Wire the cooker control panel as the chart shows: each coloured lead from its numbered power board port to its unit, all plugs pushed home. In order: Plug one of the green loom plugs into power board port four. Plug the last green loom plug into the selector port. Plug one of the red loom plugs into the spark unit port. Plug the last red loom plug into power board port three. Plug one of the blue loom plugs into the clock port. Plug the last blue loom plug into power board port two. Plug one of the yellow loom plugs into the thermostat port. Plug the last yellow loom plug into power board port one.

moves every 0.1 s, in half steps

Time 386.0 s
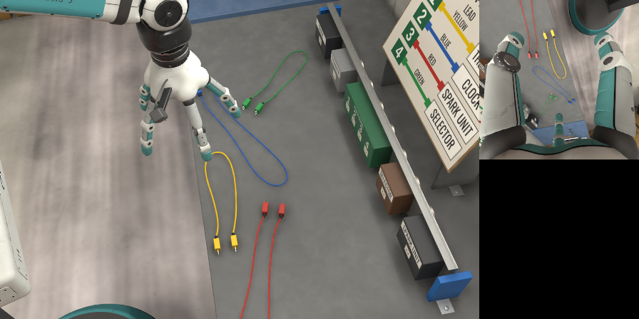C553 R466663396500600500456500590158t500410647i585472647m553573647r447573647l415472647e383560351

R499498497
R502502494496508499500t500504500i496501500m498497500r502497500l504501500
R505510489491518495500t500507500i493502500m496494500r504494500l507502500
R514526481485526493500t500510500i491503500m494492500r506492500l509503500
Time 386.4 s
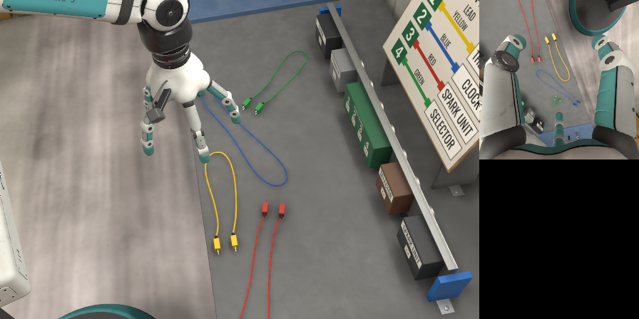C553 R467664395502600495464505593153t500415647i580474647m550568647r450568647l420474647e384560352

R525542472483530495500t500510500i490503500m494491500r506491500l510503500
R537558461481532494500t500509500i490504500m494491500r506491500l510504500
R545572451480532496500t500506500i490504500m494491500r506491500l510504500
R546578447482530497500t500505500i490504500m493491500r507491500l510504500
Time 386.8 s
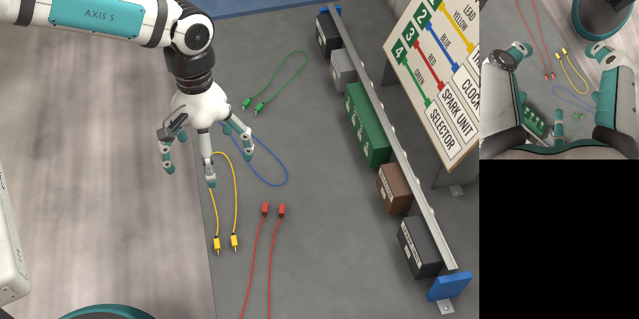C553 R475678386502598480488520597129t500426647i568478647m542558647r458558647l432478647e394564357

R546578447484526497500t500505500i490503500m493491500r507491500l510503500
R546580447486524498500t500507500i489503500m493491500r507491500l511503500
R546580447485524500500t500508500i489503500m493491500r507491500l511503500
R546580447485524500500t500508500i489503500m493491500r507491500l511503500
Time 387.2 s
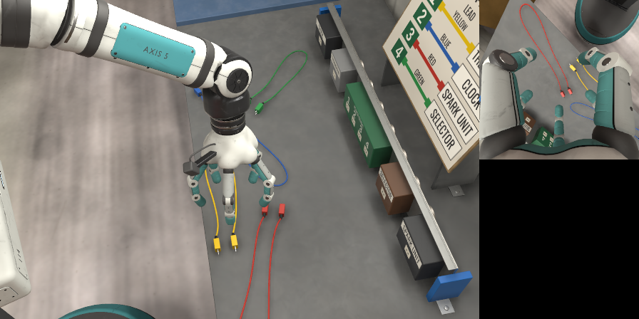C553 R485696375497595469506531595106t500434647i556482647m534547647r466547647l444482647e411573362

R546582447485524500500t500508500i489503500m493491500r507491500l511504500
R544582447485524500500t500509500i489504500m493490500r507490500l511504500
R543582449485524502500t500509500i489504500m493490500r507490500l511504500
R542582452484526503500t500509500i489504500m493490500r507490500l511504500
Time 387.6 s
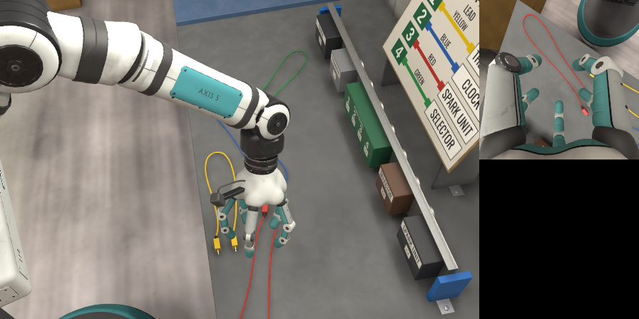C553 R495714364488591460523542588081t500445647i544486647m526536647r474536647l456486647e428588364

R540582452482528503500t500509500i488504500m493490500r507490500l512504500
R532572458484526503500t500510500i488504500m493490500r507490500l512504500
R523560467486524504500t500511500i488504500m493490500r507490500l512504500
R513546477486524504500t500512499i488504499m493490499r507490499l512504499
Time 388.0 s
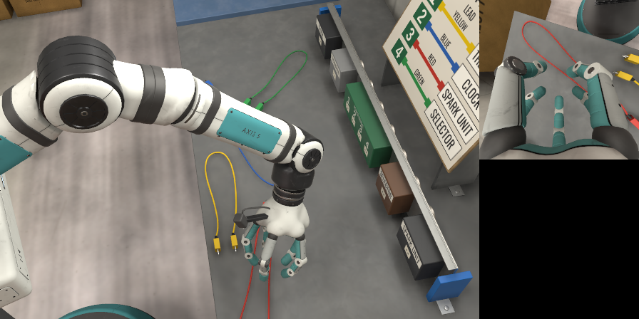C553 R502729356476585453538553576054t500457647i530490647m518525647r482525647l470490647e441607363

R507538483488522505500t500512499i488504499m493490499r507490499l512504499
R504524489492516504500t500512500i494502500m496495500r504495500l506502500
Rt500511500i495502500m497496500r503496500l505501500
Rt500511500i496501500m498497500r502497500l504501500
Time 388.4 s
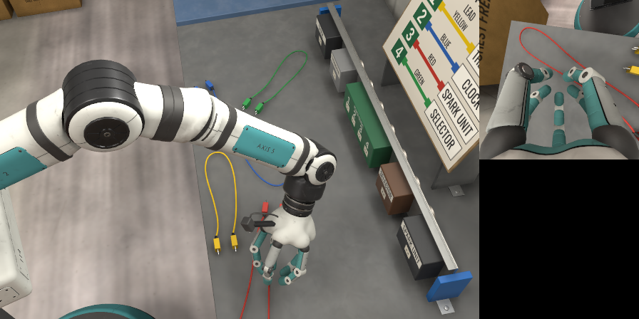C553 R503734354469582452544557570033t500471647i522493647m513518647r487518647l478493647e446617363

Rt500509500i499500500m499499500r501499500l501500500
Rt500507497i488504495m493490495r507490495l512504495
Rt500501500i499500500m499499500r501499500l501500500
Rt500502500
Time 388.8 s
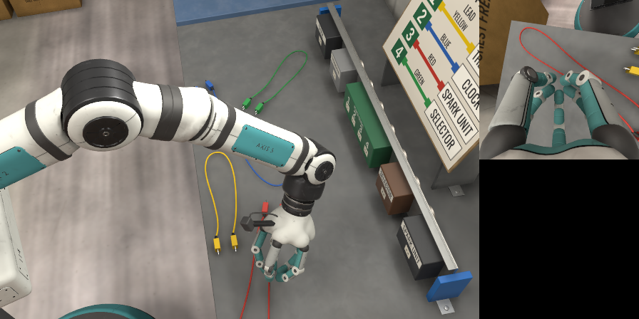C553 R502734354470582452543557570020t500478645i515495645m509513645r490513645l484495645e446617363

Rt500504499i496501498m497496498r503496498l504501498
Rt500512494i484505491m491487491r510487491l516505491
R499496497t500501501i502500501m502502501r499502501l498500501
hold
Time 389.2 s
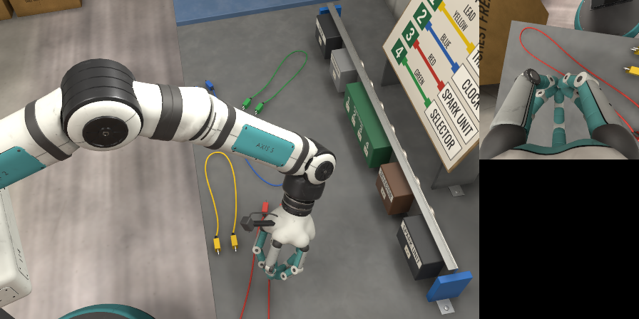C553 R503733354470582452543557570012t500484644i512496644m508510644r493510644l488496644e445617363

hold
Rt500498501
B502504500
B505510500
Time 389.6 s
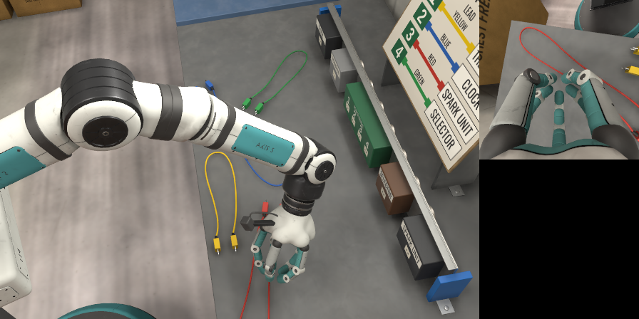C553 R503733354470582452543557570023t500480647i519494647m512516647r489516647l481494647e445617364

B509517500
B512524500
B516531499
B519536499
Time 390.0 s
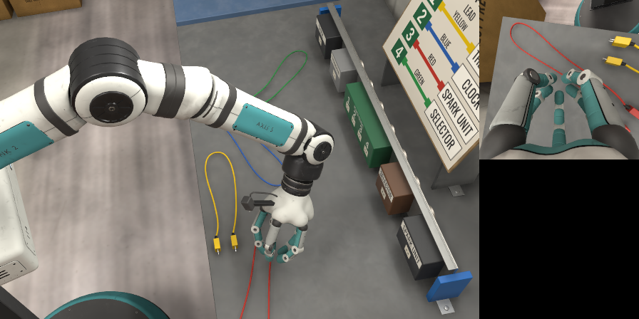C553 R503733367470582452544557570023t500480647i519494647m512516647r489516647l481494647e446617375

B521541500
B524547500
B526551499
B528555499
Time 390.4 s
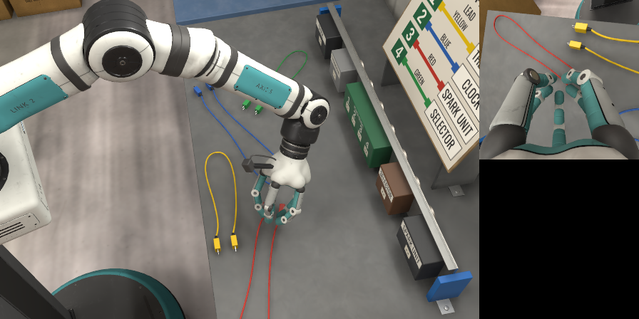C553 R503733390469582452544557570023t500480647i519494647m512516647r489516647l481494647e446617397

B530558499
B531560499
B532562500
B532563500
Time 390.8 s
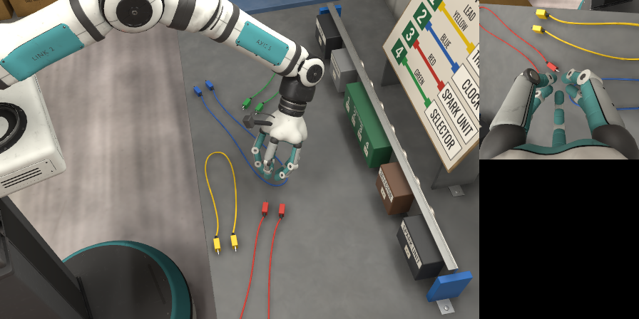C553 R504733420469582452544557570023t500480647i519494647m512516647r489516647l481494647e447617426

B533564499
B532563499
B532561499
B531559499
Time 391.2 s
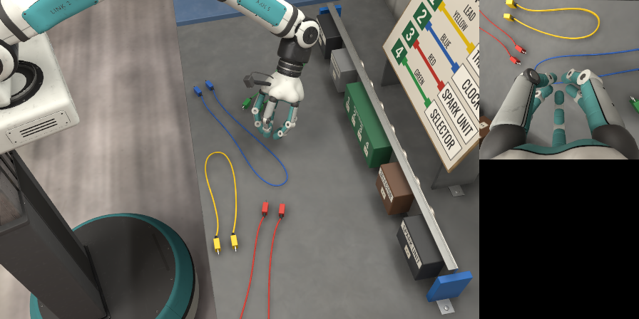C553 R505733451469582452544557569023t500480647i519494647m512516647r489516647l481494647e448617457

B529557499
B527553500
B525549500
B523545499
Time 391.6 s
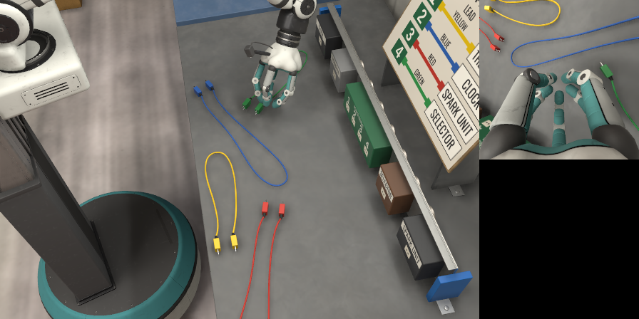C553 R505733476469582452544557569023t500480647i519494647m512516647r489516647l481494647e448617483

B520540499
B517534500
R499500498500500500500 B514527500
B511521500
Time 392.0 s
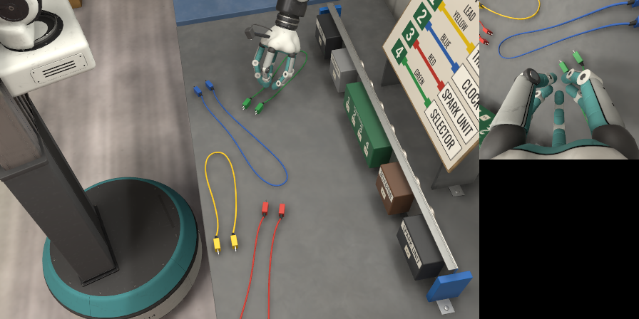C553 R506734492469582452544557569023t500480647i519494647m512516647r489516647l481494647e449617500

B508514500
B504507500
hold
hold
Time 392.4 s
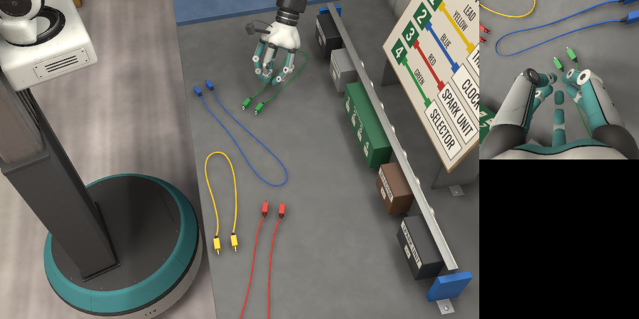C553 R506734495469582452544557569023t500480647i519494647m512516647r489516647l481494647e449617505

hold
R498498499
hold
hold
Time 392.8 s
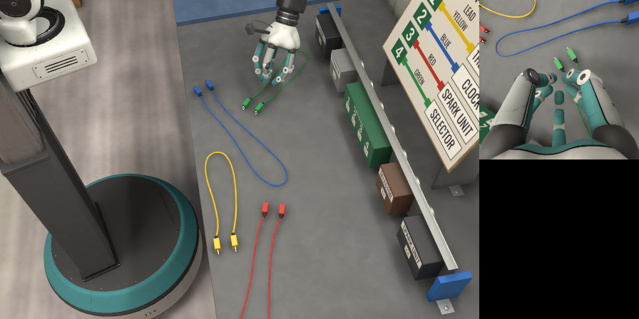C553 R506734494469582452544557569023t500480647i519494647m512516647r489516647l481494647e449617505

R498506501
R499514504
R499516504
R499516504500498500500
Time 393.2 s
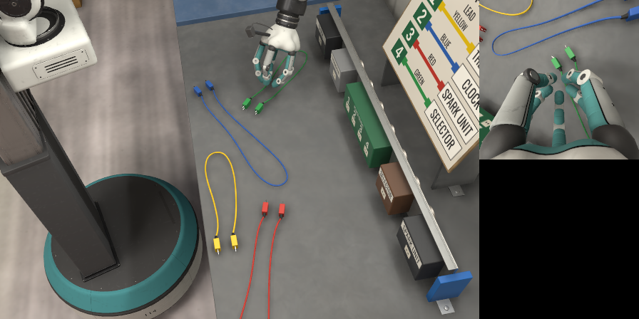C553 R506736495469582452544557569023t500480647i519494647m512516647r489516647l481494647e450619505

R499514504
R499510502
R500506500
hold
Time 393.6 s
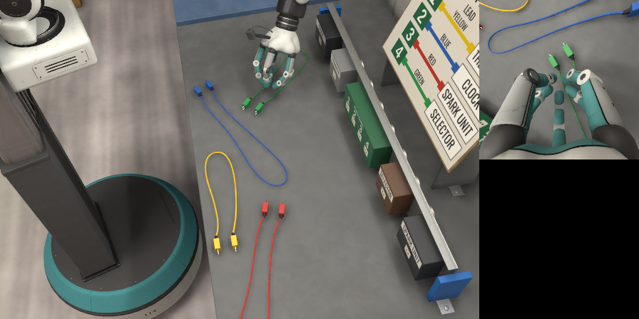C553 R506739496469582451543557569023t500480647i519494647m512516647r489516647l481494647e450621506

R498500499
hold
hold
hold
hold
hold
R497498497
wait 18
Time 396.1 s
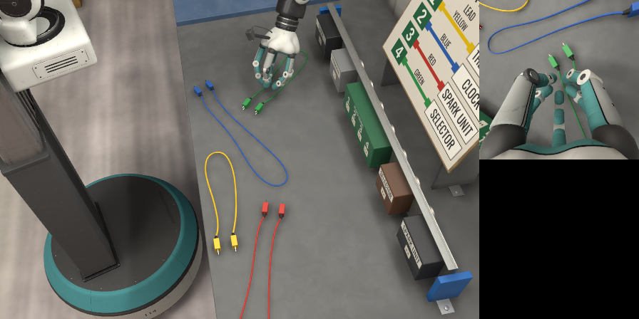C553 R506739496469582452543557570023t500480647i519494647m512516647r489516647l481494647e450621506

R488504484
R478508468500498500500
R474508463501496498500
R475508465501496498500
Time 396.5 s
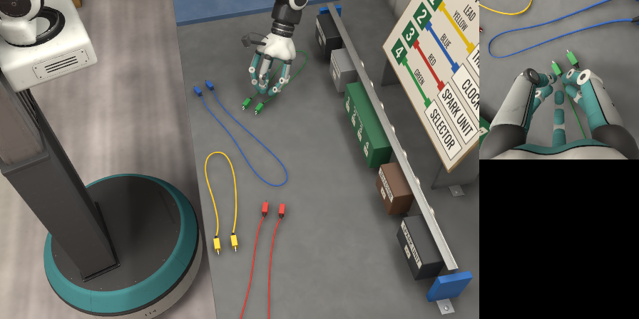C553 R503741491471582451543557570023t500480647i519494647m512516647r489516647l481494647e450618504

R480518471
R486526477
R488528484
R492522491
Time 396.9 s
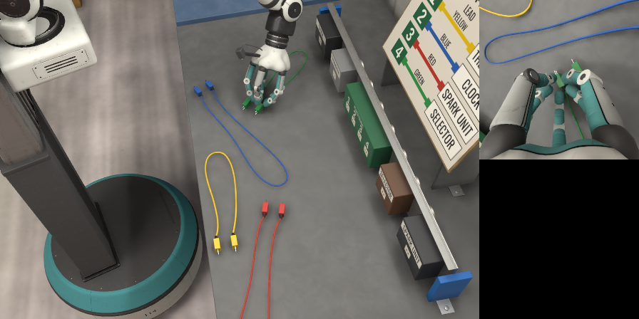C553 R499746486471582451542557571023t500480647i519494647m512516647r489516647l481494647e451619502

R495514494
R499508498t500502500i498500500m499498500r501498500l502500500
R499508498t500505500i495501500m497496500r503496500l505501500
R498508499r503496500
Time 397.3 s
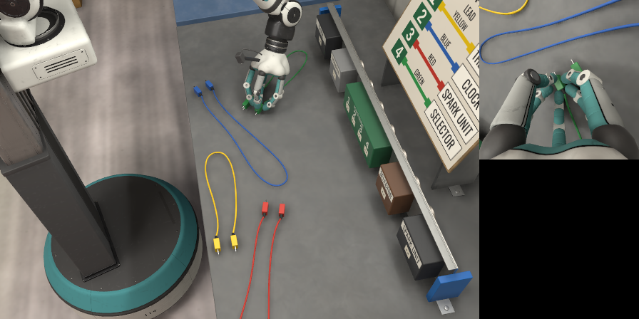C553 R499748485471582451542557571019t500482647i517494647m511514646r490514646l482494647e451620502

Rt500505500i495502500m498499500r502498500l505502500
R497504497t500500499i494502500m500502500r500502500l506502500
R497506497t500500499
Rt500502499i498501499m498500500r501500500l502501499
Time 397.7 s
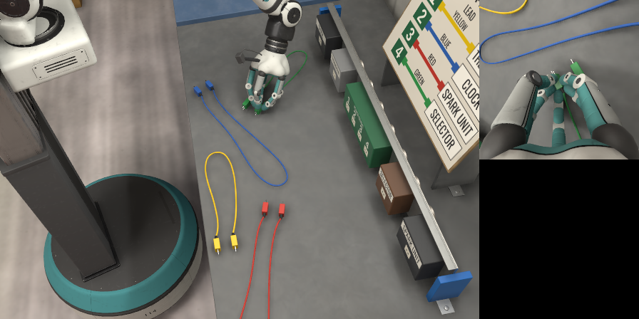C553 R499749485471582451542557570017t500483647i513496648m511512646r490512646l487496648e451621502

Rt500506498i494502496m496497498r504496498l505502496
Rt500508497i491503494m494495497r506494497l508502494
R497504497
R497500497
R499496498r506494496l508502496
R499484498t500508496m494494496l509502495
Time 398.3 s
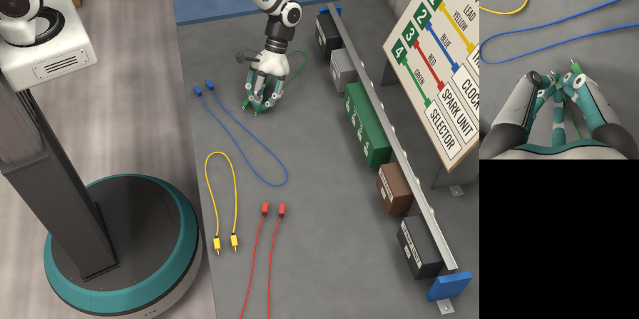C553 R499749485471582451542557570014t500484647i513496647m510511646r490511646l488496646e451621502

R498472499i490503494r507493495l510503495
R498464499t500507496i488503493m493492494r507492494l511503493
R496464499t500507496i487504492m492491494r508491493l512504493
R498470499t500507496
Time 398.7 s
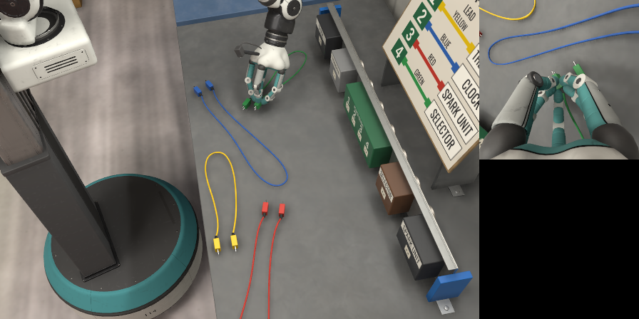C553 R499742485471582451542557571012t500487645i513496647m510511646r491511646l488496646e449615501

R498480499
R500486500
R499492498
hold
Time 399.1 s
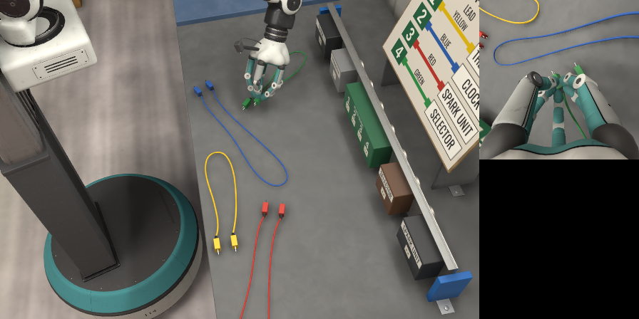C553 R499739485471582451542557571011t500488645i513496647m510511646r491511646l488496647e449613501

hold
hold
R498494499495486503500
R500490500492474506500
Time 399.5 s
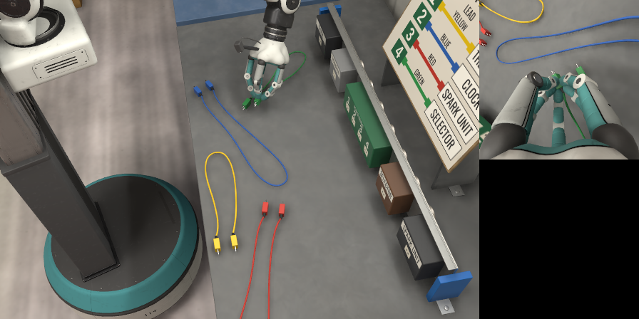C553 R499738485473581447536559572011t500488645i513496647m510511646r491511646l488496647e448613502

R501488498491468510500
R502488494491466510500
R502488492489466509500
R505488489489466509500
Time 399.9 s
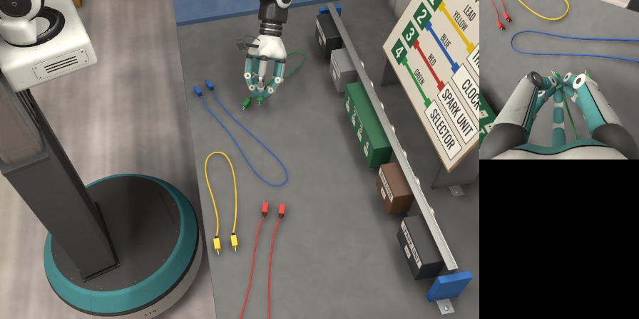C553 R500736484482574436513567573011t500488645i513496647m510511646r491511646l488496647e447612505

R508490486488466511500
R511490484488468513500
R512492483488468513500
R512492481486468512500
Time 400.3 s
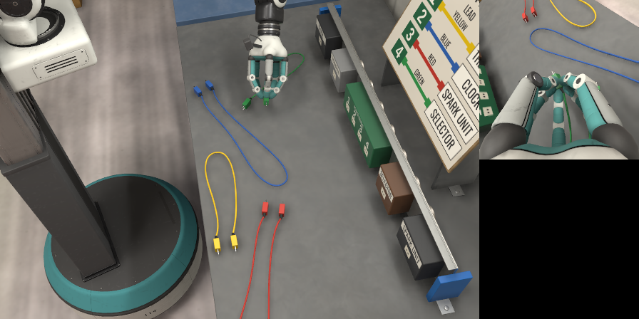C553 R503734480493567426489573567011t500488645i513496647m510511646r491511646l488496647e447612507

R513492477486468512500
R518492474486468512500
R519494472485470514500
R519494470485470514500
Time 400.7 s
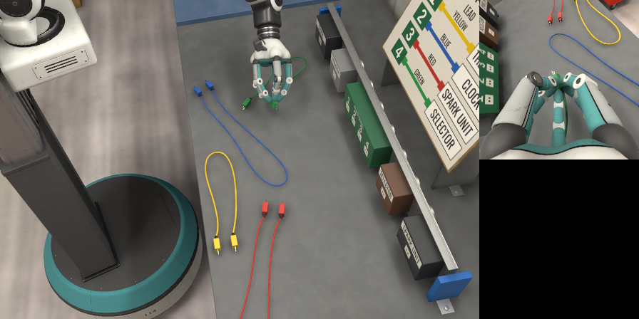C553 R508733474504558419466577554011t500488645i513496647m510511646r491511646l488496647e447613508

R522494467485470514500
R525496466485470514500
R527498464483470516500
R528498462483472516500
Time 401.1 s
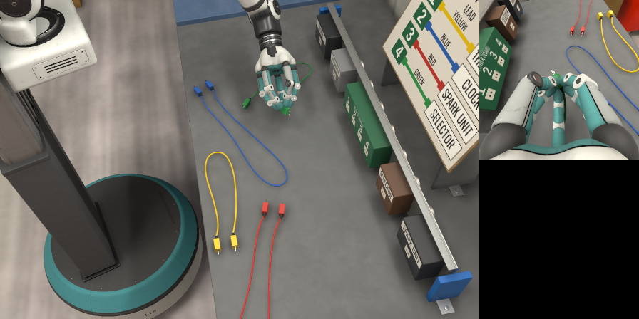C553 R514732467516550415447577535011t500488645i513496647m510511646r491511646l488496647e448616506

R530498461483472516500
R531498459482472518500
R531498459480472517500
R534500458480474517500
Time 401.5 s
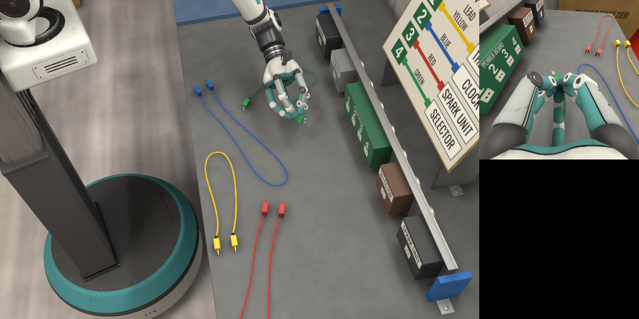C553 R522731458528541413432572512011t500488645i513496647m510511646r491511646l488496647e451619502

R533502460480474517500
R534502458480474517500
R534504458480474517500
R534504458478476516500
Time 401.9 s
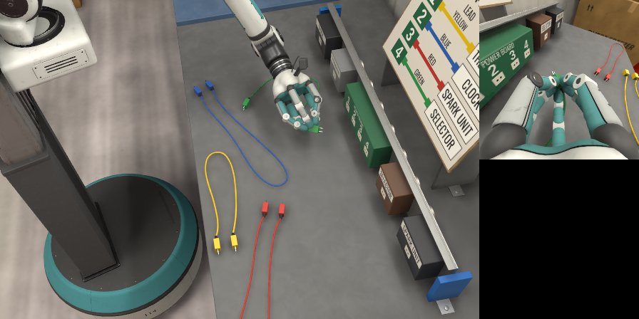C553 R530732449539532414422562488011t500488645i513496647m510511646r491511646l488496647e453624496

R534504462478476516500
R532506464478476516500
R531506466478476516500
R529508467478476516500
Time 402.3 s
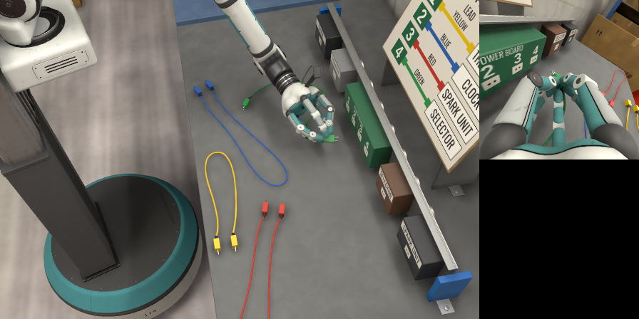C553 R538734441551524417419547464011t500488645i513496647m510511646r491511646l488496647e455630490

R528508469478476518500
R527508473476476518500
R524508476476476516500
R523510480476476516500
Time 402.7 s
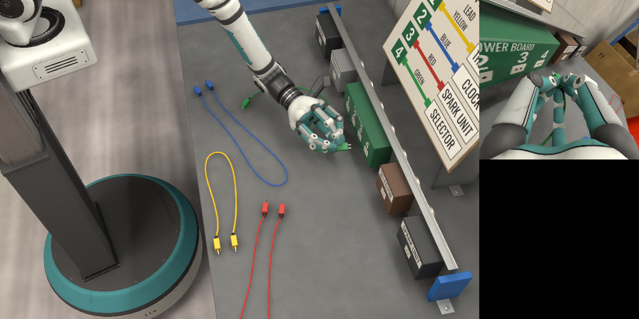C553 R545736436562517423422528444011t500488645i513496647m510511646r491511646l488496647e456635484

R520508483476478516500
R516510488479480515500
R513508491481482513500
R508506494484484512500
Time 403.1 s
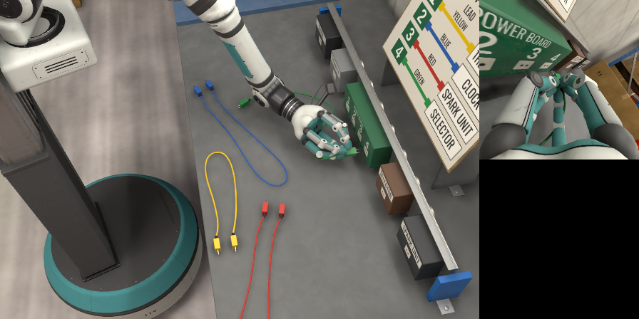C553 R549738434571513431429510430011t500488645i513496647m510511646r491511646l488496647e457639480

R505502497487488509500
R502502499492490506500
R502502501495494503500
R500500500498496501500
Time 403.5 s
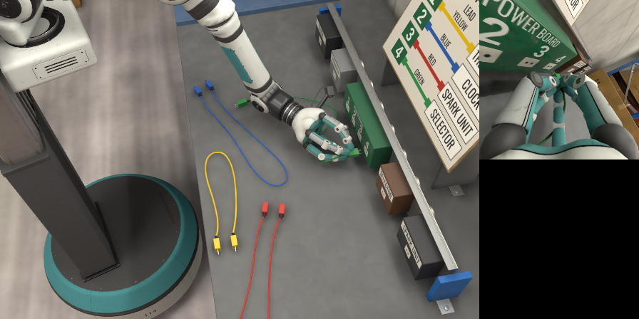C553 R550739433574512434433503425011t500488645i513496647m510511646r491511646l488496647e457640478

hold
hold
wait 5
R498496501
hold
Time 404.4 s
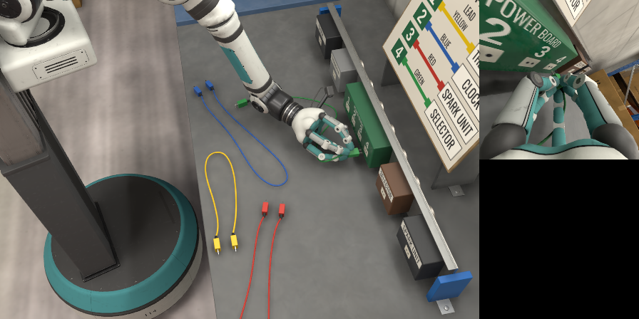C553 R550739434575512435434503425011t500488645i513496647m510511646r491511646l488496647e457640478

hold
hold
R503500503498502499500
R507500504496502499500
R507500504
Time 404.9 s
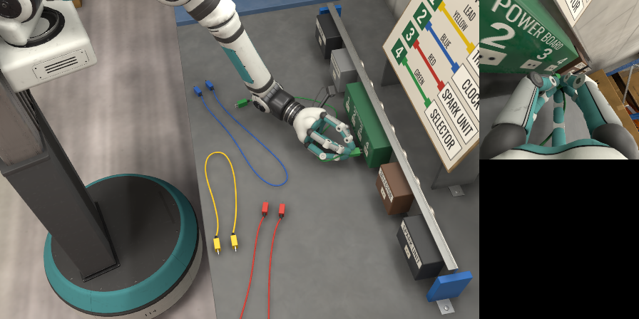C553 R551739434574511434433502426011t500488645i513496647m510511646r491511646l488496647e457642478

R506498502498500499500
R506496500
R506498502
R506498502
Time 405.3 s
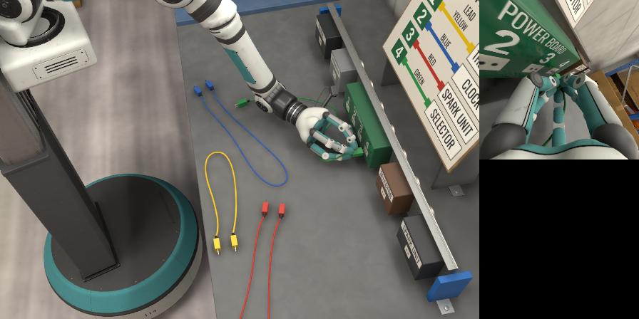C553 R552739434574511434433501426011t500488644i512497647m510511646r491511646l488497647e457643479

R510498503
R513498504
R517498507
R519498508
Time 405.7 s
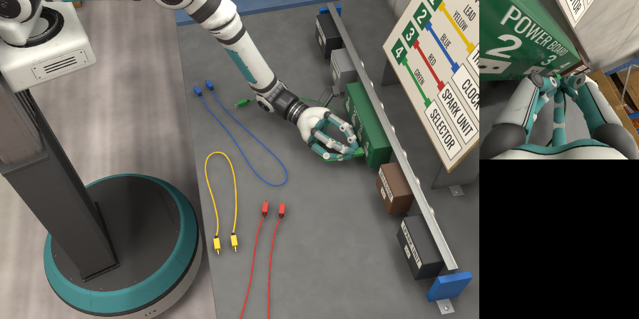C553 R553739434573511433432501426012t500490644i512498646m510513646r490512646l488498646e457645479

R520498508
Rt500503499m492489493r509489493
Rl513501493
R511496505
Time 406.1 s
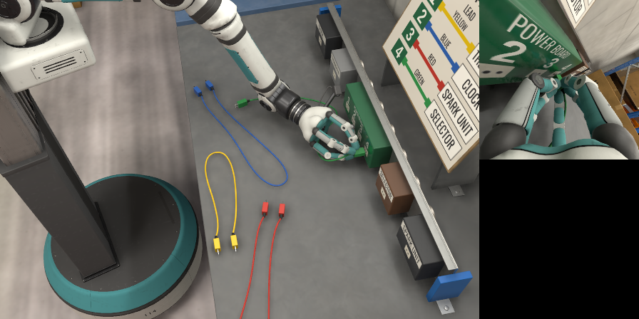C553 R554740435573510432432501427012t500492643i512499646m510514647r490513647l487499647e457646480

R508496502t500499501i492499496m495492496r506492496l509500496
R508496502m494492495r507492495l509500495
Rr506492495
Rt500501499i491500495m494491495r507491494l510501494
Rt500502499i490501494m493490494r508490493l512501493
Rt500503499i488501494m492489494r509489493l513501493
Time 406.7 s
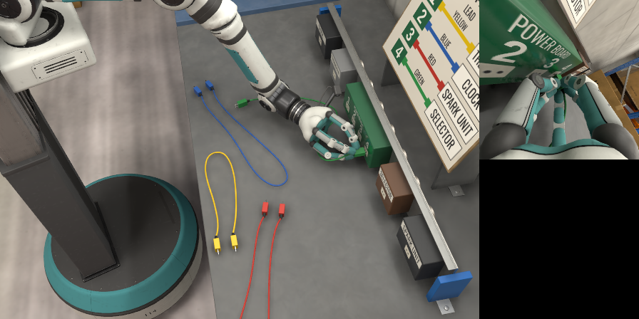C553 R554740435573511433432501426012t500491644i512499646m510513646r490513647l487498647e457645479

R504496501t500503498i488501493m491489493r509488492
R498496499t500500501i492500496m494492496r506492495l509500495
R498496499
R498496499t500501499i491501495r507493495l510502495
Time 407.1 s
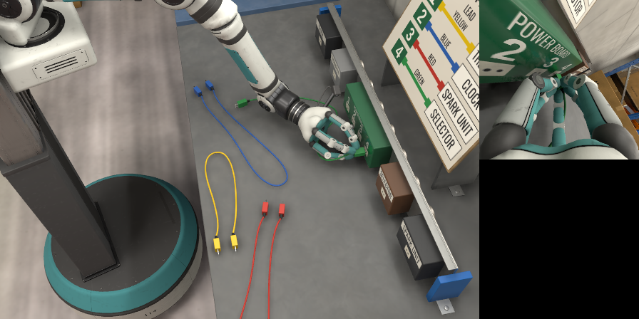C553 R554740435574511433433501426011t500490645i512498646m510512647r490512647l487497647e457644479

Ri492501496l509502496
hold
Rt500503499i490502495m493492495r507492495l511502494
Rt500504499i489503494m492491494r508491494l512503493
Rt500505498i487503493m491490493r509490493l513503492
Ri487503492l514504492
R500496500t500502499i491502495m494493496r507493496l510502495
R503496503m494494496r506494496l509502495
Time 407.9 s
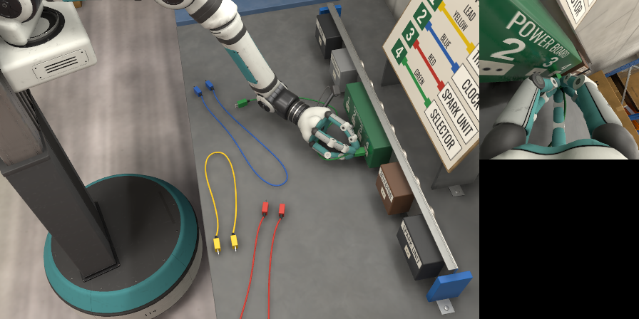C553 R554739435574511434433501426010t500490645i512497647m510512647r490511647l487497647e457644479

R507498504i490502495m493493495r507493495l511502494
R509498505t500503498i489502494m492491494r508491494l512503493
R513498506t500504498i488503493r509490493l513503493
R515498507i487503492m491489493r510489492l514503492
